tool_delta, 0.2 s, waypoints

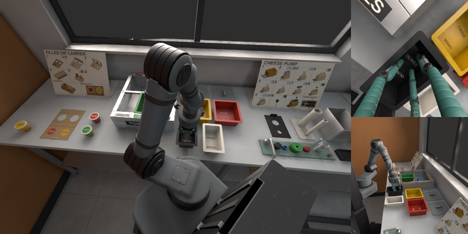R 64 684 435, 1 99 14, 10 -14 99, 55. Base. Head -42 52. Camera 740, 0 79 62, 100 0 0

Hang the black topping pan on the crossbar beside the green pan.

R506513451500500500502 B500500500 E499500
